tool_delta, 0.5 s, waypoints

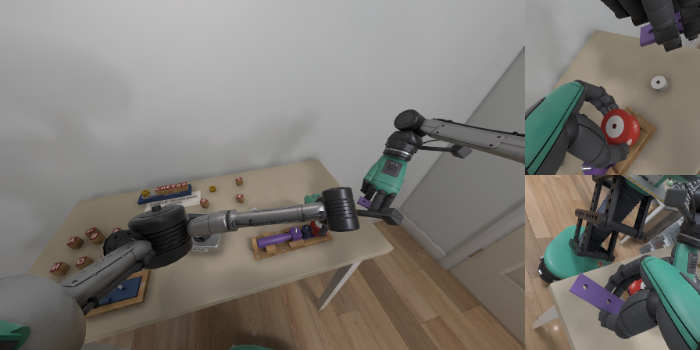R 306 387 308, 0 100 -1, -63 0 -78, 25, tips 15 27 124, 23 67 125, 6 67 125, -10 43 56, -22 42 51. L 157 437 290, -1 100 0, -16 0 -99, 46, tips 15 -17 124, 24 -78 125, 7 -78 125, -10 -43 56, -22 -42 51. Base. Camera 489, -1 65 76, 100 2 0

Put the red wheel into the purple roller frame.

R500500499501501500486t501514497i499492498m501493498r501499500l500500500 L501500511500500500485t501484498i499508499m500508498r500500500l500500500 B500500500
